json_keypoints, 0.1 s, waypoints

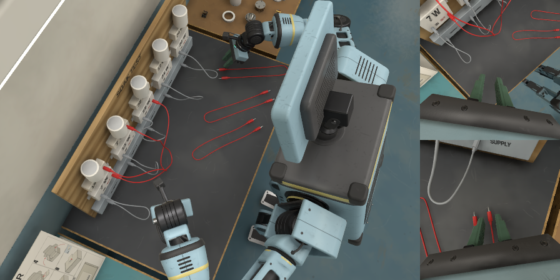R 491 -375 61, 42 25 -87, 51 -86 0, 24. L 402 317 298, 19 -24 -95, -81 -58 -1, 24. Base. Camera 219 489 1446, 13 -34 -93, -92 -39 1
{"right": {"points": [440.5, -405.4, 165.3, 479.9, -356.4, 60.7, 502.5, -394.2, 60.8]}, "left": {"points": [379.2, 346.5, 412.1, 383.7, 304.4, 297.7, 419.4, 329.9, 298.1]}, "base": [0.0, 0.0, 0.000]}

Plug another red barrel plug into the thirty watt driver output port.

{"right": {"points": [435.5, -402.1, 141.5, 476.4, -354.4, 37.0, 497.8, -392.8, 37.1]}, "left": {"points": [379.1, 346.6, 412.4, 383.6, 304.5, 297.9, 419.3, 329.9, 298.4]}, "base": [0.4, 0.0, 0.000]}
